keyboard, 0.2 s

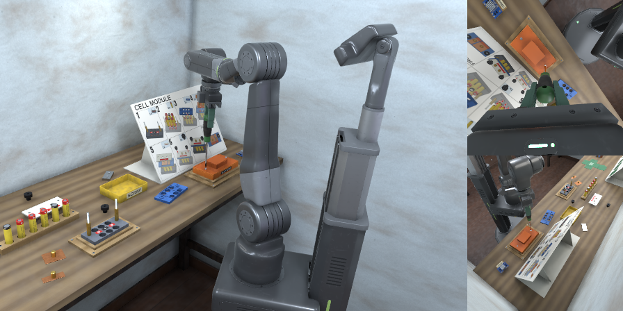R -44 541 1460, -1 100 0, 33 0 -94, 31. Base. Camera 1587, 3 41 91, 100 -8 0

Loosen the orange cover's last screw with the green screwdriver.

> f1 e24 x9
